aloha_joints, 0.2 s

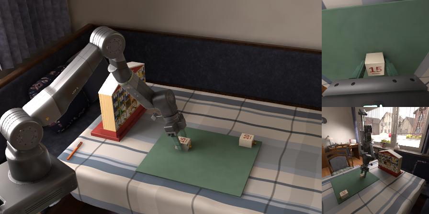R joints 9 67 76 -35 32 -90, 656 -213 29, 11 -32 -94, 94 34 0, 55. Torso joints 499. Base. Camera -463 -1225 1134, 60 61 -52, 69 -72 -5
[0.151, 1.176, 1.321, -0.603, 0.555, -1.569, 0.50, 0.499, 0.000, 0.000, 0.000]

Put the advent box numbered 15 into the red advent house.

[0.167, 1.178, 1.261, -0.430, 0.611, -1.745, 0.50, 0.499, 0.000, 0.000, 0.000]
